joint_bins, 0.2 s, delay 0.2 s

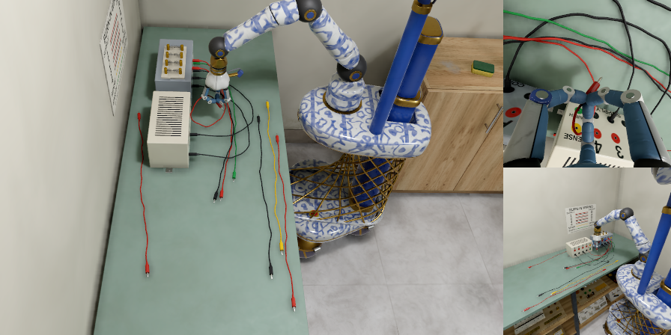R joints -13 34 -2 91 1 55 -76, 558 105 106, 1 0 -100, 4 100 0, 1, tips 0 -9 133, 5 3 130, -8 6 133. Torso joints 488. Base. Camera 438 1528 1397, -2 -65 -76, -100 -6 7

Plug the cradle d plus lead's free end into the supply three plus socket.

122 128 122 127 132 130 156 0 128 128 128 128 128 128 128 128 128 128 128 128 128
